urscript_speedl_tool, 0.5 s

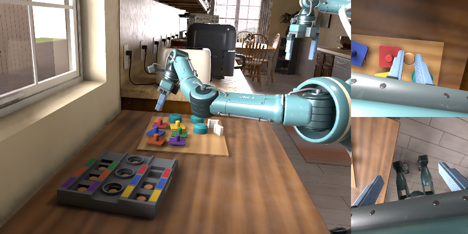R 498 118 1241, 0 100 0, 92 0 39, 110. L -51 334 1201, -33 94 8, 20 -1 98, 22. Base. Camera 416, 1 30 95, 100 -4 0

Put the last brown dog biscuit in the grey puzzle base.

speedl(in_tool([0.000, 0.000, 0.000, 0.00, 0.00, 0.00]), a=5) # right
rq_move(0) # right
speedl(in_tool([-0.046, -0.225, -0.029, 0.00, 0.00, 0.00]), a=5) # left
rq_move(211) # left
set_base([0.000, 0.000, 0.000])
